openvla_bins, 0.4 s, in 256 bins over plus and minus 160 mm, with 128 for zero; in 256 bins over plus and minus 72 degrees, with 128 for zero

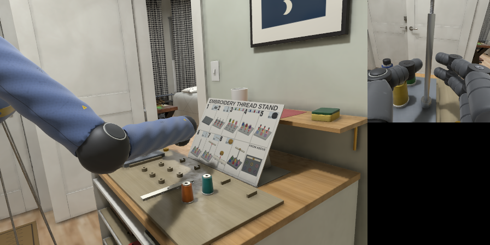R -174 27 1259, -62 -13 77, 78 -19 60, 22, tips 0 -23 176, 15 21 178, -15 21 178. Camera 422, -8 -97 -21

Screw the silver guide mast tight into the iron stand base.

145 115 102 136 127 113 36 128 128 128 128 128 128 128 128 128
